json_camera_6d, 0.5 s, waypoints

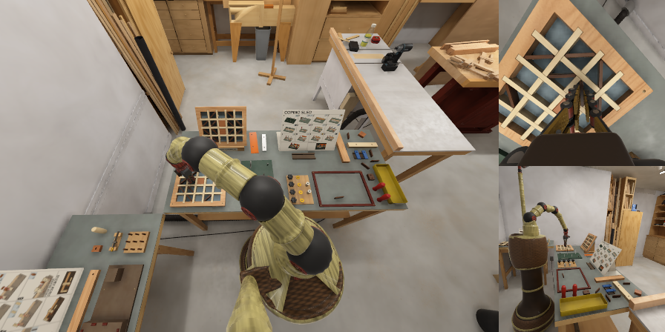R -381 91 1087, 0 50 86, -72 -60 35, 7. Base. Camera 1890, 1 -50 -87
{"arm": {"position": [-0.381, 0.091, 1.087], "rotation": [-0.695, 0.622, -0.361, -0.719, -0.600, 0.351], "gripper": 0.007}, "base": [0.000, 0.000, 0.000]}

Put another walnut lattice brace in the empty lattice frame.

{"arm": {"position": [-0.381, 0.091, 1.087], "rotation": [-0.689, 0.627, -0.364, -0.725, -0.594, 0.349], "gripper": 0.023}, "base": [0.000, 0.000, 0.000]}
